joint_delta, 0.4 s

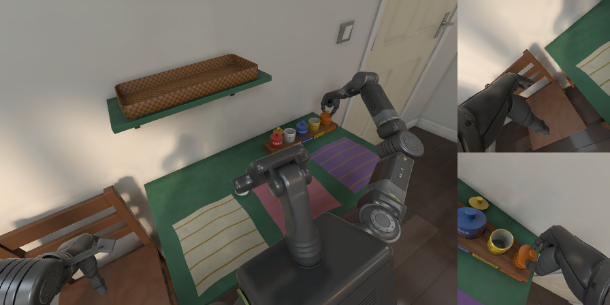R joints 129 71 -74 53 90 -78 -20, 620 -623 849, 6 1 -100, 100 2 6, 15, tips 15 26 125, 15 69 126, 6 43 74, -10 41 65, -22 40 59. L joints 151 93 -68 121 101 -108 30, 384 411 924, 0 0 -100, -100 0 0, 96, tips 15 12 123, 21 -106 124, 4 -106 125, -13 -107 122, -28 -104 102. Torso joints 42. Base. Camera 46 190 1416, 69 -30 -66, -48 -87 -10

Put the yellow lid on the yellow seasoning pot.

R527482516493486478496499t500500500i500500500m500500500r500500500l501499501 B500500500
